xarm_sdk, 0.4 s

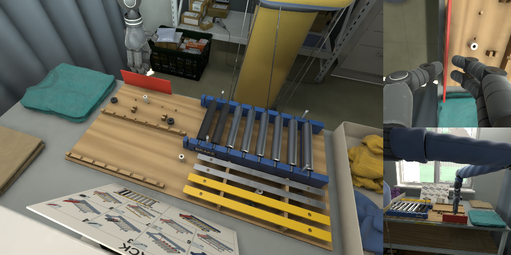R 481 -594 130, 5 0 -100, 100 -8 5, 14, tips 0 -19 177, 15 17 178, -15 17 178. Base. Camera 1105 -225 653, -57 -14 -81, -24 97 0
arm.set_servo_cartesian([481.1, -594.3, 130.3, 177.0, 0.0, 85.5])
arm.set_gripper_position(79)
arm.move_thumb(0.0, -19.3, 176.5)
arm.move_index(15.2, 17.3, 178.2)
arm.move_middle(-15.2, 17.5, 178.2)
base.move(0.0, 0.0, 0.0)

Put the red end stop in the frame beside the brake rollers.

arm.set_servo_cartesian([480.9, -596.2, 118.6, 177.0, 0.4, 85.6])
arm.set_gripper_position(82)
arm.move_thumb(0.0, -19.1, 176.8)
arm.move_index(15.2, 17.7, 178.3)
arm.move_middle(-15.2, 17.9, 178.4)
